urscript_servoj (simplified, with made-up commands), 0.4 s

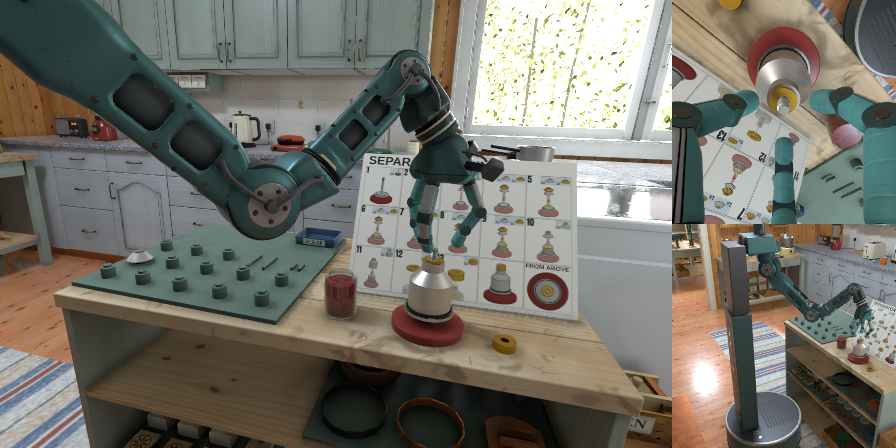R joints 37 40 93 -22 -97 -156, 473 -356 161, 0 0 -100, -33 94 0, 50, tips 0 -33 152, 29 17 152, -29 17 153. Torso joints 628. Base. Camera -102 -421 340, 89 37 -28, 39 -92 3
servoj([0.6393, 0.6898, 1.6284, -0.3763, -1.6923, -2.7162])
rq_move(169)
set_thumb([0.000, -0.033, 0.152])
set_index([0.029, 0.017, 0.152])
set_middle([-0.029, 0.017, 0.153])
set_torso([0.628])
set_base([0.000, 0.000, 0.0000])

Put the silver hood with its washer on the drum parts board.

servoj([0.6410, 0.6372, 1.5835, -0.3725, -1.6012, -2.6814])
set_index([0.028, 0.016, 0.152])
set_base([0.000, 0.000, 0.0001])
